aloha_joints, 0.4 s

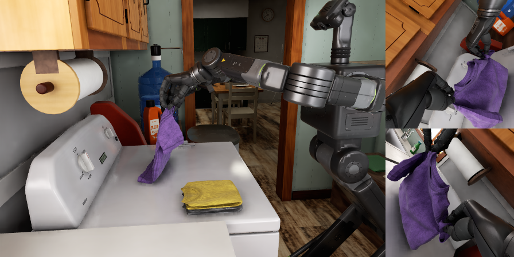R joints 96 39 -92 91 54 -44 35, 641 -125 1096, 41 0 -91, 79 50 36, 0, tips 16 39 124, 22 53 126, 3 49 124, -12 47 121, -27 49 110. L joints 103 35 -89 90 63 -47 22, 628 77 1173, 47 0 -88, -67 65 -36, 0, tips 14 -41 125, 21 -52 126, 2 -49 126, -12 -47 122, -28 -49 109. Torso joints 330. Base. Camera 593 1048 1353, -4 -96 -26, -100 5 -2
[1.793, 0.608, -1.546, 1.577, 1.103, -0.821, 0.382, 0.00, 0.014, -0.041, 0.125, 0.021, -0.052, 0.126, 0.002, -0.049, 0.126, -0.012, -0.047, 0.122, -0.028, -0.049, 0.109, 1.673, 0.687, -1.600, 1.591, 0.938, -0.763, 0.604, 0.00, 0.016, 0.039, 0.124, 0.022, 0.053, 0.126, 0.003, 0.049, 0.124, -0.012, 0.047, 0.121, -0.027, 0.049, 0.110, 0.330, 0.000, 0.000, 0.000]

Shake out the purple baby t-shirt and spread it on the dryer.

[1.766, 0.683, -1.569, 1.773, 0.953, -0.856, 0.572, 0.00, 0.020, -0.078, 0.104, 0.019, -0.029, 0.115, 0.005, -0.038, 0.119, -0.012, -0.047, 0.122, -0.028, -0.049, 0.109, 1.619, 0.753, -1.595, 1.747, 0.810, -0.802, 0.725, 0.00, 0.020, 0.075, 0.105, 0.019, 0.030, 0.116, 0.005, 0.041, 0.120, -0.012, 0.047, 0.121, -0.027, 0.049, 0.110, 0.332, 0.000, 0.000, 0.000]
